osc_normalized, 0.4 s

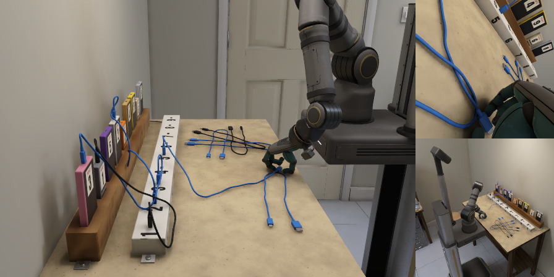R 293 160 819, -12 -22 -97, 83 -56 2, 10, tips 14 23 91, 14 55 92, 5 36 62. Base. Camera 524 1111 1243, -4 -94 -33, -100 4 1

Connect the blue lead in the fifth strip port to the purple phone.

[0.024, -0.017, -0.011, 0.000, 0.000, 0.000, 0.72, 0.000, 0.000, 0.000, 0.000, 0.000, 0.000, 0.000, 0.000, 0.000, 0.000, 0.000, 0.000]
